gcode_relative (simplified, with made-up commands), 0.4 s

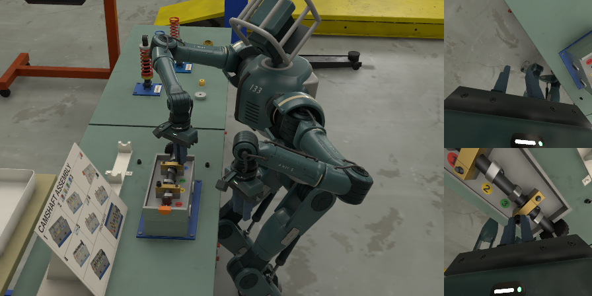R 365 44 158, 0 0 -100, 59 -81 0, 12. L 298 451 242, 0 0 -100, 30 -96 0, 33. Base. Camera 727 1570 1229, -26 -79 -55, -95 30 2

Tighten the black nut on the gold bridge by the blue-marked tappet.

T1 G91 G1 X-0.1 Y0.0 Z-0.2 A-0.1 B-0.2 C-46.9 S0.1
